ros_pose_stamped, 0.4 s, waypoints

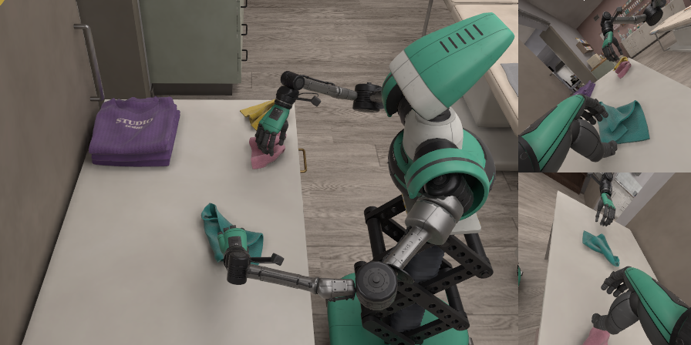R 451 -222 940, 1 1 -100, 57 82 1, 47, tips 15 16 124, 21 78 126, 4 78 126, -13 78 122, -28 80 109. L 557 174 891, 4 -40 -91, -13 91 -40, 46, tips 15 -16 124, 21 -78 125, 4 -78 125, -13 -78 122, -27 -80 109. Base. Camera 498 1239 2139, 0 -74 -67, -100 -1 1
right_pose: {position: {x: 0.4509, y: -0.2219, z: 0.9397}, orientation: {x: 0.301, y: 0.954, z: 0.004, w: 0.003}}
right_gripper: {position: 0.0472}
right_thumb: {thumb_x: 0.0151, thumb_y: 0.0157, thumb_z: 0.1244}
right_index: {index_x: 0.0207, index_y: 0.0777, index_z: 0.1255}
right_middle: {middle_x: 0.0037, middle_y: 0.0780, middle_z: 0.1257}
right_ring: {ring_x: -0.0126, ring_y: 0.0783, ring_z: 0.1215}
right_little: {little_x: -0.0280, little_y: 0.0802, little_z: 0.1093}
left_pose: {position: {x: 0.5567, y: 0.1738, z: 0.8907}, orientation: {x: -0.069, y: 0.976, z: -0.206, w: 0.006}}
left_gripper: {position: 0.0465}
left_thumb: {thumb_x: 0.0148, thumb_y: -0.0162, thumb_z: 0.1244}
left_index: {index_x: 0.0211, index_y: -0.0776, index_z: 0.1254}
left_middle: {middle_x: 0.0043, middle_y: -0.0778, middle_z: 0.1248}
left_ring: {ring_x: -0.0129, ring_y: -0.0781, ring_z: 0.1220}
left_little: {little_x: -0.0273, little_y: -0.0797, little_z: 0.1088}
base: {forward: 0.0000, left: 0.0000, turn_left: 0.000}

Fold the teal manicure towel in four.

right_pose: {position: {x: 0.4506, y: -0.2222, z: 0.9399}, orientation: {x: 0.301, y: 0.954, z: 0.004, w: 0.003}}
right_gripper: {position: 0.0475}
right_thumb: {thumb_x: 0.0152, thumb_y: 0.0154, thumb_z: 0.1244}
right_index: {index_x: 0.0205, index_y: 0.0770, index_z: 0.1255}
right_middle: {middle_x: 0.0037, middle_y: 0.0773, middle_z: 0.1257}
right_ring: {ring_x: -0.0126, ring_y: 0.0781, ring_z: 0.1215}
right_little: {little_x: -0.0279, little_y: 0.0800, little_z: 0.1093}
left_pose: {position: {x: 0.5668, y: 0.1141, z: 0.8418}, orientation: {x: 0.057, y: 0.964, z: -0.259, w: -0.018}}
left_gripper: {position: 0.0466}
left_thumb: {thumb_x: 0.0148, thumb_y: -0.0160, thumb_z: 0.1244}
left_index: {index_x: 0.0210, index_y: -0.0777, index_z: 0.1254}
left_middle: {middle_x: 0.0043, middle_y: -0.0779, middle_z: 0.1248}
left_ring: {ring_x: -0.0128, ring_y: -0.0782, ring_z: 0.1220}
left_little: {little_x: -0.0272, little_y: -0.0792, little_z: 0.1087}
base: {forward: 0.0000, left: -0.0001, turn_left: 0.000}
